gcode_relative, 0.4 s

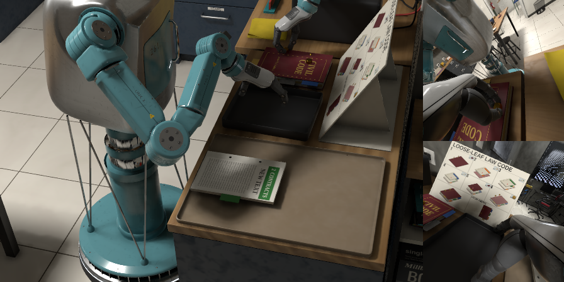R 443 -20 103, 1 33 -94, 100 -3 0, 96, tips 15 -12 123, 21 106 124, 4 106 125. L 432 329 46, 0 1 -100, 75 67 0, 10, tips 14 -35 123, 24 -60 125, 6 -60 124. Base. Camera 806 -1446 1143, -27 73 -63, 95 30 -5

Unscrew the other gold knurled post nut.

T2 G91 G1 X-0.5 Y-0.5 Z-0.2 A0.1 B-0.1 C47.5 S0.0
T2 M100 (thumb) 0.9 -0.9 0.0
